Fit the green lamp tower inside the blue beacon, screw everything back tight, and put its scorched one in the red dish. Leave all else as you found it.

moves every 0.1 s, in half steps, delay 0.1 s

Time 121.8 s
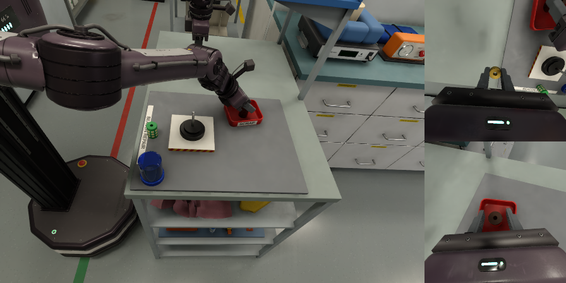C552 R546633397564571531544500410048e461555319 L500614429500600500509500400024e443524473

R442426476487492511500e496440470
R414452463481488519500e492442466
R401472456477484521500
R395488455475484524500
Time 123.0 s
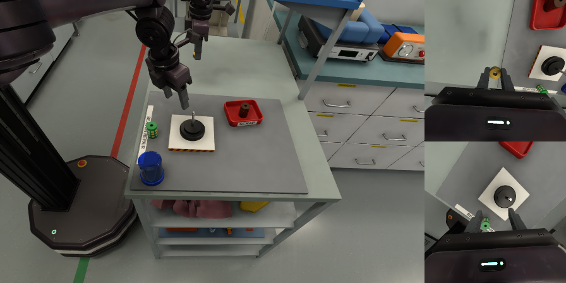C552 R486616372515599507576493435058e455527300 L500614428500600500509500400024e444524473

R420548467489486521500e500498504
R446564477493490514500
R473558488497494508500
R490542497
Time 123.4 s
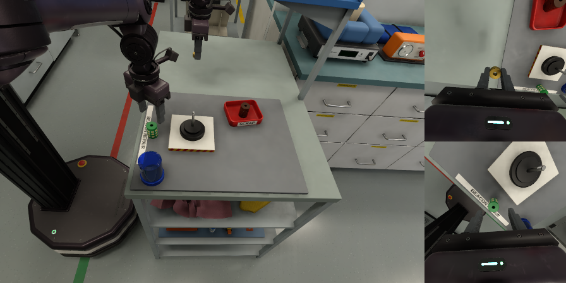C552 R471627366502600500582499443058e455527300 L500614428500600500509500400024e444524473

R496522498
hold
hold
hold
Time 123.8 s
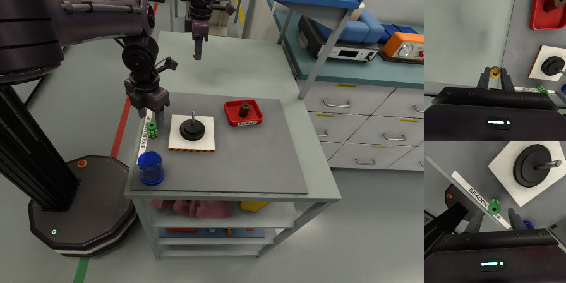C552 R471631366501600500582499443058e456530300 L500614428500600500509500400024e444524473

hold
hold
R500498500
hold
R498498500
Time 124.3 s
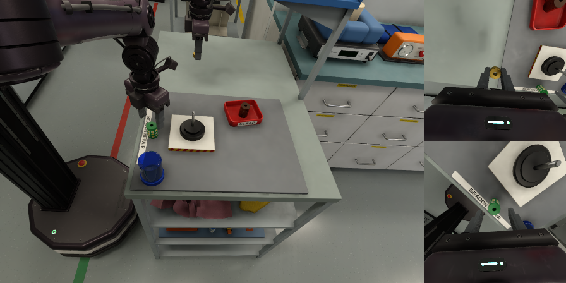C552 R471631366501600500582500443058e456530300 L500614428500600500509500400024e444524473

hold
hold
R496514500
R494530500
R494538500
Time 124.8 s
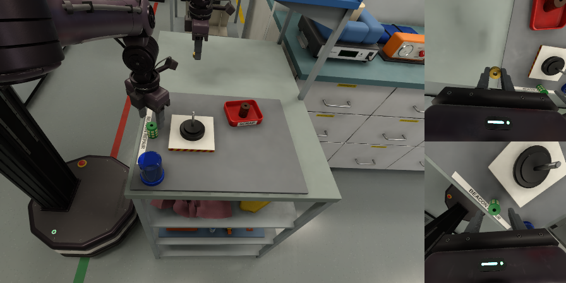C552 R471632366501600500582500443058e456531301 L500614428500600500509500400024e444524473

R496542498
R498536498500500500500
R498526498
R498512498
